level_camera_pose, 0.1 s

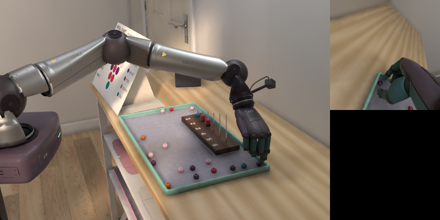R 224 563 985, 0 100 0, 33 0 -95, 12, tips 15 28 125, 15 66 126, 6 43 74, -10 40 66, -21 39 60. Camera 598, -2 39 92, 100 5 0
R556641496500600500533500405012t500500500i500500500m500500500r500500500l500500500

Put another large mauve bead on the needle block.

R556642496500600500533500405012i501500500
